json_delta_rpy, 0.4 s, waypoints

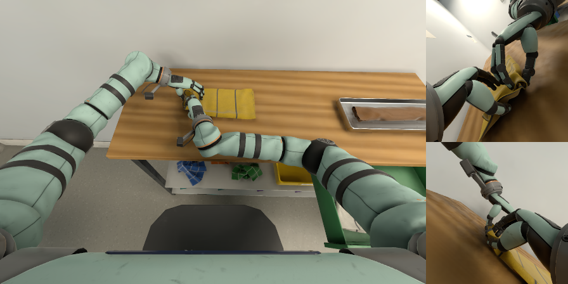R 520 86 878, 59 31 -74, 76 9 64, 13, tips 13 27 104, 18 53 105, 4 53 105. L 568 73 874, -1 -35 -94, -4 93 -35, 44, tips 13 -11 104, 18 -68 105, 3 -67 105. Base. Head 0 55. Camera 126 1 1354, 47 0 -88, 0 -100 0

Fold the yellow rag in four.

{"right": {"position": {"x": -46.6, "y": -12.0, "z": 17.9}, "rotation": {"roll": 1.4, "pitch": 0.1, "yaw": 5.2}, "grip": 0.28, "thumb": {"thumb_x": -0.3, "thumb_y": -5.9, "thumb_z": 0.3}, "index": {"index_x": 0.1, "index_y": 3.7, "index_z": 0.1}, "middle": {"middle_x": 0.0, "middle_y": 3.7, "middle_z": 0.6}}, "left": {"position": {"x": -0.8, "y": -0.7, "z": 0.3}, "rotation": {"roll": 0.0, "pitch": 0.0, "yaw": 0.1}, "grip": 0.55, "thumb": {"thumb_x": 0.1, "thumb_y": -0.2, "thumb_z": 0.0}, "index": {"index_x": 0.0, "index_y": -0.4, "index_z": 0.0}}, "head": {"pan": -0.1, "tilt": 0.0}}
